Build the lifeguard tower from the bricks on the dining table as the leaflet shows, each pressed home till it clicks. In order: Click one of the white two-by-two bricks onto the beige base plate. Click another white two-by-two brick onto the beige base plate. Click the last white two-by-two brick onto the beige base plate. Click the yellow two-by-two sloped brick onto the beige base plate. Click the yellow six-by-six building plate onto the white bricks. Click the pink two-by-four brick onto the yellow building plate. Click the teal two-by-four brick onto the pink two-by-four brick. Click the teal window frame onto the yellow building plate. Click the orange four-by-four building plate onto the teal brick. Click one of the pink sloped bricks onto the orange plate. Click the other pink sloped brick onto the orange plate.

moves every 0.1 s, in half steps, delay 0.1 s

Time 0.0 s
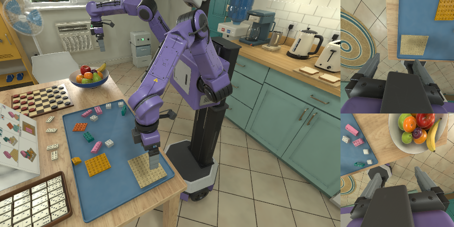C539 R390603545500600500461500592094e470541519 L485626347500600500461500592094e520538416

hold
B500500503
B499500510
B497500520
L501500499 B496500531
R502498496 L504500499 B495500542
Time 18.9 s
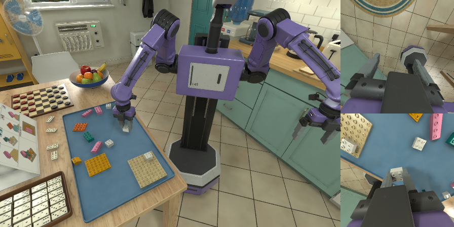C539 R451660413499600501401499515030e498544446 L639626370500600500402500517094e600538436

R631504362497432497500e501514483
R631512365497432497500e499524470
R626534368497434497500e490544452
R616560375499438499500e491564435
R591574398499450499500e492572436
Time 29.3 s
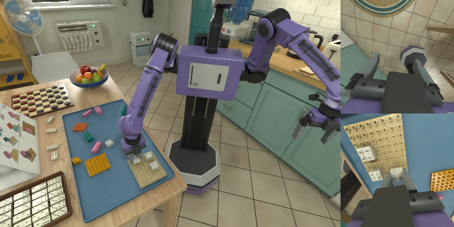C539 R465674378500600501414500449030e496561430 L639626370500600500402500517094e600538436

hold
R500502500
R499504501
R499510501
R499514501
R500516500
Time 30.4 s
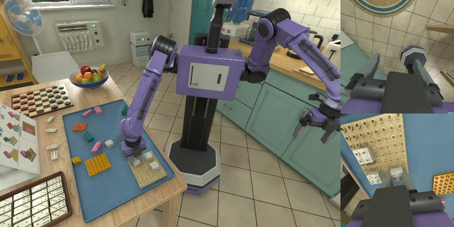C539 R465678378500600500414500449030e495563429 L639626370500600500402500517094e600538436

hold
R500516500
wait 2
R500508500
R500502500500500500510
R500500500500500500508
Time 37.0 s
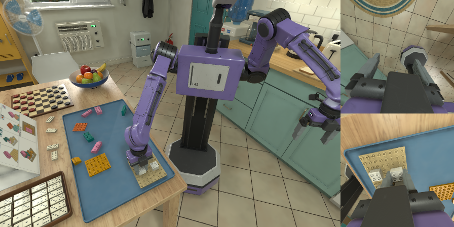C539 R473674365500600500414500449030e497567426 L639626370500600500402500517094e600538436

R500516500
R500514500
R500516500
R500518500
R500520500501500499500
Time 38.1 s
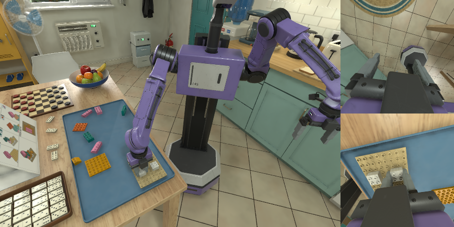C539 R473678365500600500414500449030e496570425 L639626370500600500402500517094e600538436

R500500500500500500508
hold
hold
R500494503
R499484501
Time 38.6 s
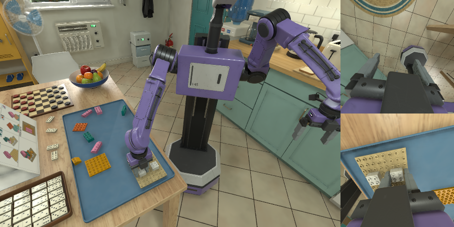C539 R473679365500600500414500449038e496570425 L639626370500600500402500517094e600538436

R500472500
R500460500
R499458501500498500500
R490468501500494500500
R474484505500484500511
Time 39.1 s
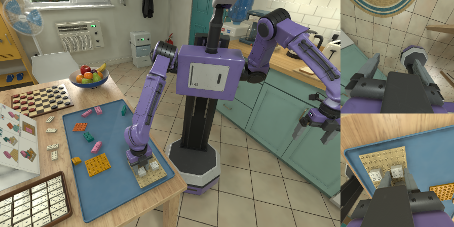C539 R473674365500600500414500449038e496566427 L639626370500600500402500517094e600538436

R439494511501460499500e459496503
R399498518500434500500
R362500526500410500500
R339500531500394500500
R326504534500386500500
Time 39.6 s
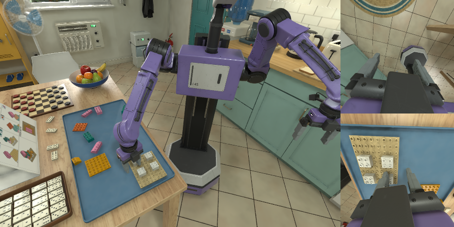C539 R461671367500600500432500427049e488565428 L639626370500600500402500517094e600538436

R322506536500382500500
R321506534500382500500e373538534
R319504536499380501500e380550536
R318500534499380501500
R324500534499382501500
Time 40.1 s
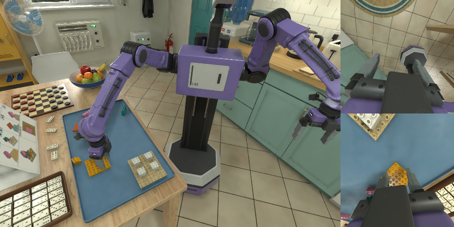C539 R427672373501600500502500400049e462570433 L639626370500600500402500517094e600538436

R339500531499394501500
R363500527499412501500
R403500520499438501500
R443500512499464501500
R474498505499482501500
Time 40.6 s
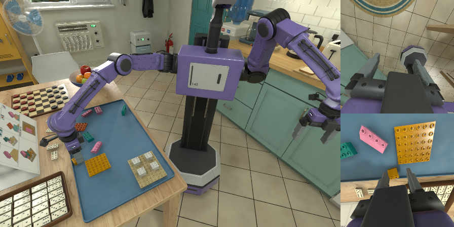C539 R397672379501600500566500425049e445586440 L639626370500600500402500517094e600538436

hold
hold
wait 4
R501500499
hold
R501500499
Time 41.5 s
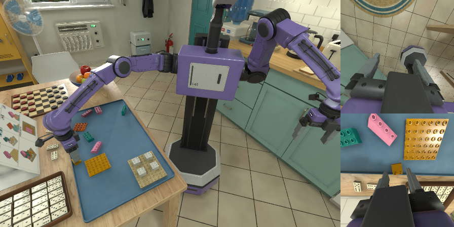C539 R395672379500600500570500428049e444587440 L639626370500600500402500517094e600538436

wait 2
R500504500
R500510500
R499522501501502501500
R499532501
R499536501
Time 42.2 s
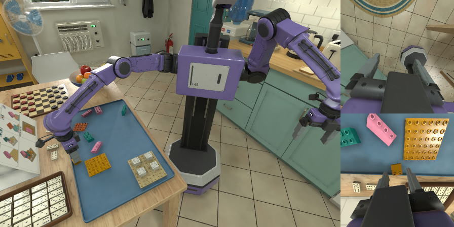C539 R395673379500600500570500428049e444588440 L639626370500600500402500517094e600538436

R500532500500500500500
R500522500
R500512500500500500470
R500504500
hold
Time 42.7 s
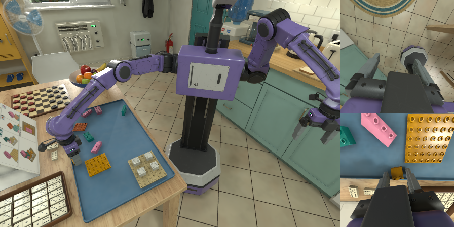C539 R394679379500600500569500428032e444592439 L639626370500600500402500517094e600538436

hold
R500498500
R500486500
R500470500
R501444501
R507430499500504500500
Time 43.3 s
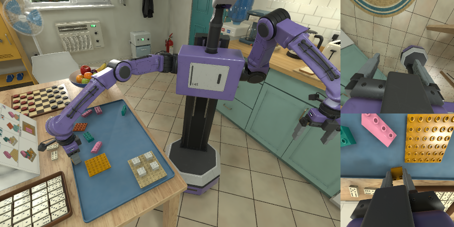C539 R394677379500600500569500428030e444591439 L639626370500600500402500517094e600538436

R530436497500516500500
R561458489500534500500
R602480480501558499500
R637492473501578499500e572422474
R661496469501592499500
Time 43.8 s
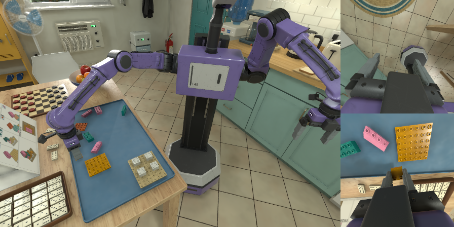C539 R401668378500600500559500419030e447579440 L639626370500600500402500517094e600538436

R674498468500600500500
R676498469500602500500
R678500470500604500500
R678500467501604499500
R678500467501604499500e631476470
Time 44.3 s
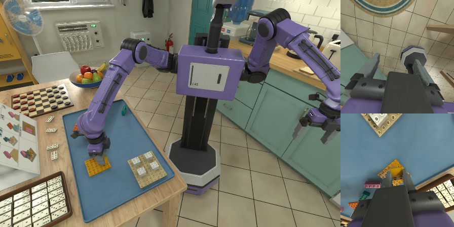C539 R434667371499600500499500400030e466566434 L639626370500600500402500517094e600538436

R679500466501604499500e634488473
R678500467500602500500e635496480
R671502468499598499500
R657506471499590499500e595508493
R620512478500570497500e555510495
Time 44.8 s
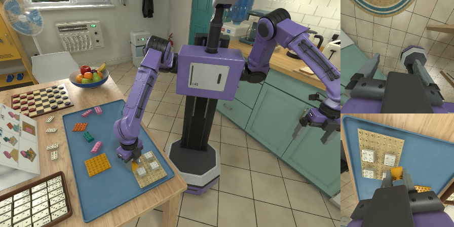C539 R468667365499600500436500423030e492563429 L639626370500600500402500517094e600538436

R582518486501548499500e523510495
R543516493
hold
R507504499499504499500
hold
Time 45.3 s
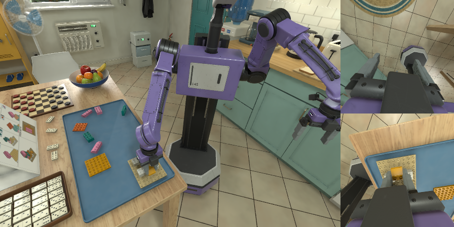C539 R484670362500600500415500448030e499565428 L639626370500600500402500517094e600538436

hold
hold
hold
R499504499
R499510499
R499518499501502501500
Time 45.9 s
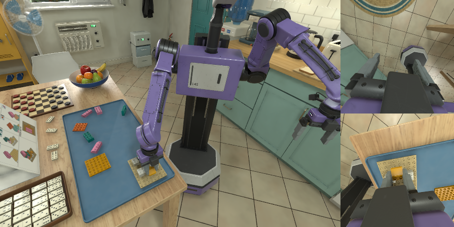C539 R484670362501600500414500449030e498565428 L639626370500600500402500517094e600538436

R499524499
R499528501
R499524501
R500522503
R500516503
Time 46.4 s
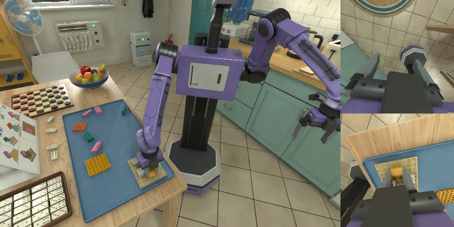C539 R484675362500600500414500449030e498567426 L639626370500600500402500517094e600538436

R499512501
R500514500
R500518500
R500518500
R500520500
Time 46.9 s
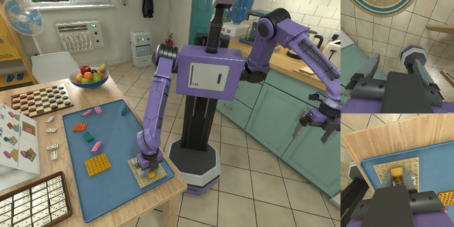C539 R484677362500600500414500449030e498569425 L639626370500600500402500517094e600538436

hold
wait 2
R500506500
R500500500500500500510
R500498500500500500508
hold
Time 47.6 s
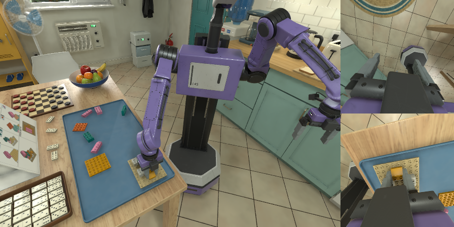C539 R484677362500600500414500449032e498569425 L639626370500600500402500517094e600538436

hold
R501494501
R500486500
R497472500
R490446501
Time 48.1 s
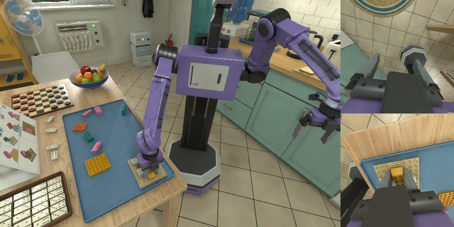C539 R484677362500600500414500449038e498569426 L639626370500600500402500517094e600538436

R474428505500500500540
R439434514500498500540
R400458522500498500538
R363490530500496500500e429490509
R340516535501496499500e414508504
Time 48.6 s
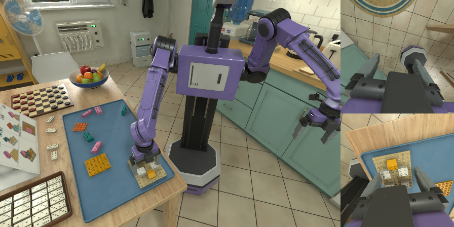C539 R477666363500600500414500449094e494562429 L639626370500600500402500517094e600538436

R328536539e404524500
R323546540500496500500e395538500
R322538541500496500500e395540505
R325526541499496501500
R342510536500496503500
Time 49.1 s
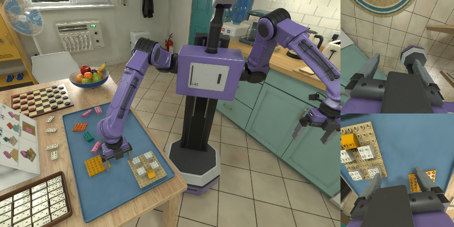C539 R445671370501600500416501446094e476566430 L639626370500600500402500517094e600538436

R367504531500496503500
R409500520
R446500513
hold
hold
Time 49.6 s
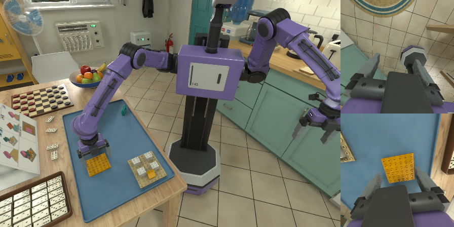C539 R421673376500600500417500444094e462572433 L639626370500600500402500517094e600538436

hold
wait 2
R500504500
R500510500
R500524500
R499536499
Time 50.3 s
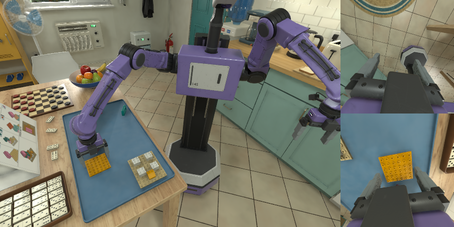C539 R420673376500600500417500444094e462572432 L639626370500600500402500517094e600538436

R499540499
R499536499
R500524500
hold
hold
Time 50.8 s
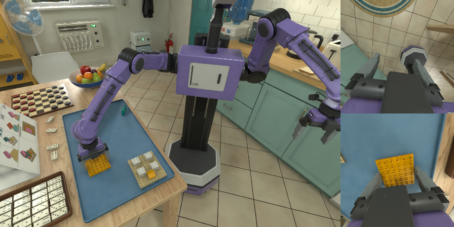C539 R420680376500600500417500444094e461577431 L639626370500600500402500517094e600538436

R500502500499500499483
hold
hold
R500502500500500500500
R500498500
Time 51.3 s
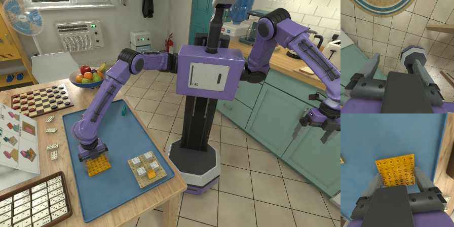C539 R420680376500600500417500445089e461577431 L639626370500600500402500517094e600538436

R500488500
R501472501
R508448500
R525432501
R564440501500502500500
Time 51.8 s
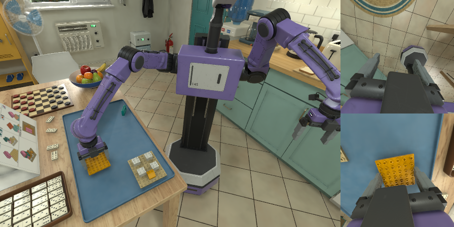C539 R421674376500600500417500444089e462572432 L639626370500600500402500517094e600538436

R603460499
R640482500500504500500e586442496
R664494499
R677498501501504499500
R680500501501504499500
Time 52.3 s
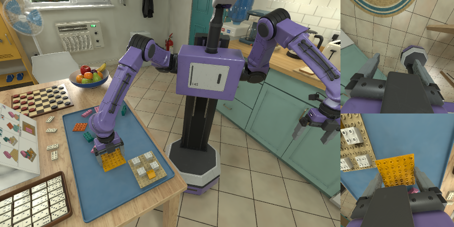C539 R442670375500600499416499446089e473563433 L639626370500600500402500517094e600538436

R673500502501504499500
R656500502501504499500
R617500502
R579500500
R542500501
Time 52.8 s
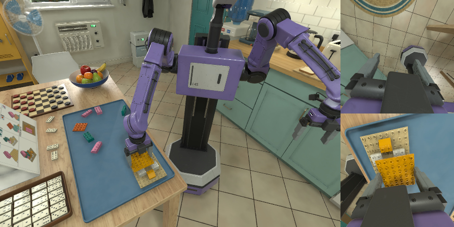C539 R472669375500600500415500448089e491557433 L639626370500600500402500517094e600538436

R520500501500500500500
R506500500
hold
hold
R500502500
R500504500
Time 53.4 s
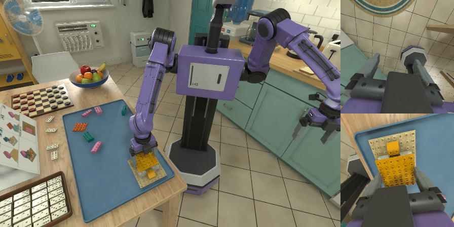C539 R476670376500600500414500448089e494556433 L639626370500600500402500517094e600538436

R500510500
R500514500
R500516500
R500516500
R500518500
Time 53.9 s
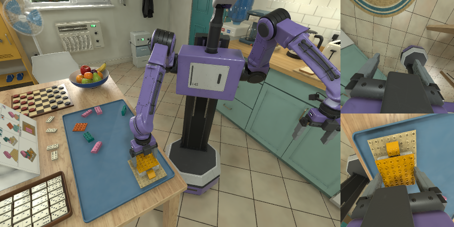C539 R476672375500600500414500448089e494558432 L639626370500600500402500517094e600538436

R500520500
R500524500501500499500
R500530500503500497500
R500534500506500495500e492524483
R500536500
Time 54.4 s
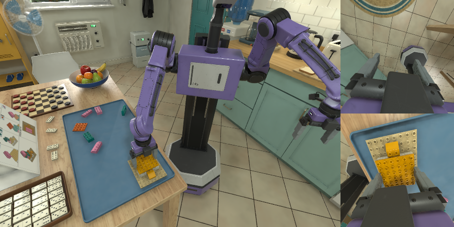C539 R476673375500600500414500448089e493559431 L639626371500600499402500517094e600538436

hold
R500534500503500497500
R500534500498500504500
R500534500495500510500
hold
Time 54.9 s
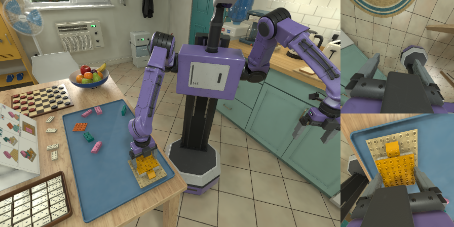C539 R476674375501600501414501448089e494560431 L640626371500600499402500517094e600538436

R500530500500500503500
R500530500501500499500
R500530500504500496500
hold
hold
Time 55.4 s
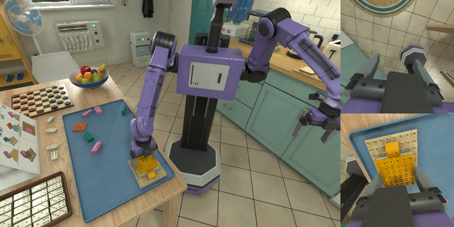C539 R476674375499600500414499448089e495560431 L640626371500600499402500517094e600538436

hold
hold
R500522500
R499514499503500497500
R499506499501500499500
R499500499500500500510
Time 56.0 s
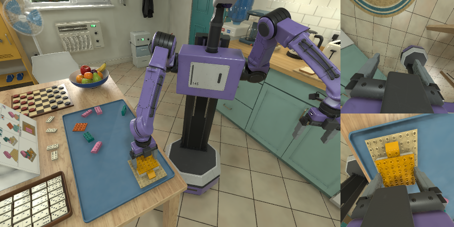C539 R476674375500600500414500448089e494560431 L639626371500600499402500517094e600538436

R499498499
hold
hold
R500496500
R501486501
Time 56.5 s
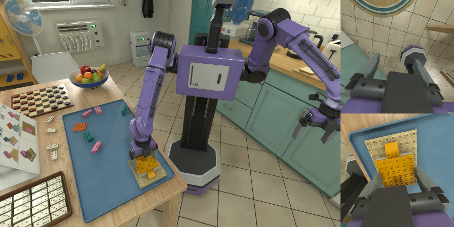C539 R476674375500600500414500448094e495559431 L639626370500600500402500517094e600538436

R500476500
R499476501
R494480505500502500500
R481490523500510500500
R462496547500520500477
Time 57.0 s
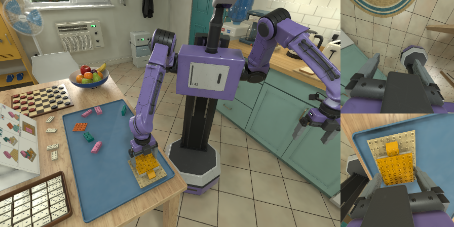C539 R476670375500600500414500448094e495557433 L639626370500600500402500517094e600538436

R434498579500534500500
R410500606500546500500
R393500626500556500500e456462541
R386502635500560500500e449466542
R383508638500560500500e441474539
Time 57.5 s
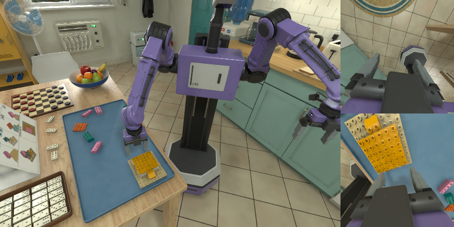C539 R463670390500600500405500468071e490551438 L639626370500600500402500517094e600538436

R384516639500560500500e432482536
R384516639501560499500
R383512641501562499500
R383506641501560501500
R383502641501560501500
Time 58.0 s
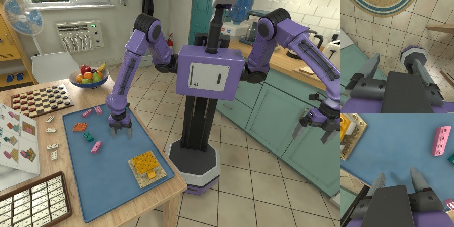C539 R441672416501600499400501508071e476547446 L639626370500600500402500517094e600538436

R383500641501560501500
R381500639501562501500
R381500639501562501500e429512545
R380500641501560501500e431518543
R380500641501560501500
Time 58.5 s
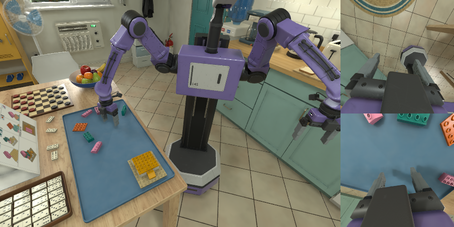C539 R418672442501600499412501547071e462546456 L639626370500600500402500517094e600538436

R381500639501560501500
R387500634501558501500
R396500623501552501500
R419500595501540501500
R444498563501528501500
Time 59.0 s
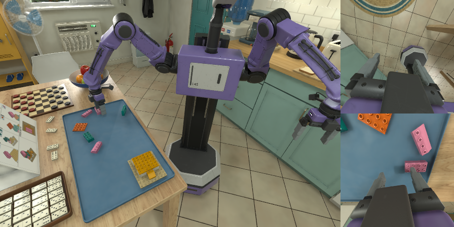C539 R395672471500600499438501579071e446553467 L639626370500600500402500517094e600538436

R471498533
R487498515
hold
hold
hold
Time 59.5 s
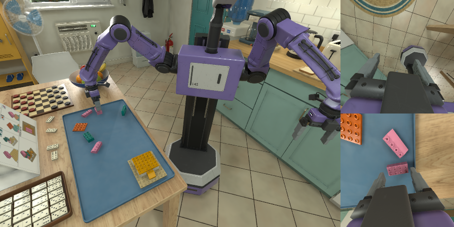C539 R389672477500600500446500584071e444554468 L639626370500600500402500517094e600538436

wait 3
R500504500
R500512500
R500526500
R500538500
R500542500
